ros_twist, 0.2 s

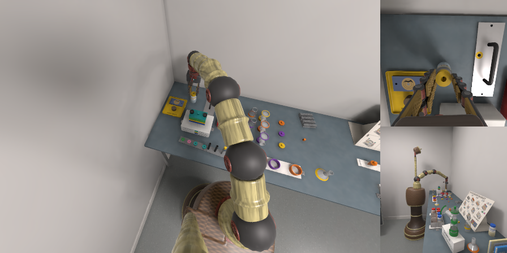R 719 406 101, 0 0 -100, 8 -100 0, 36. Base. Camera 42 217 895, 45 14 -88, 30 -95 0

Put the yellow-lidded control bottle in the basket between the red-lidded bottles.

twist: {linear: {x: 0.002, y: 0.000, z: 0.133}, angular: {x: -0.01, y: 0.02, z: 0.00}}
gripper: {position: 0.031}
cmd_vel: {linear: {x: 0.000, y: 0.000}, angular: {z: 0.00}}
